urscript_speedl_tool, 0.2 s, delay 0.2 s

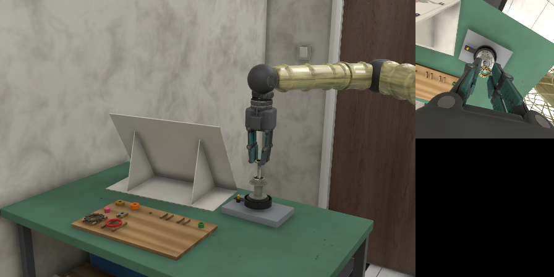R 156 426 1348, -1 100 0, 90 1 -44, 24. Base. Camera 614, 0 27 96, 100 0 0

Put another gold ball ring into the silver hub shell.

speedl(in_tool([-0.001, 0.000, 0.067, 0.00, 0.00, 0.00]), a=5)
rq_move(210)
set_base([0.000, 0.000, 0.00])
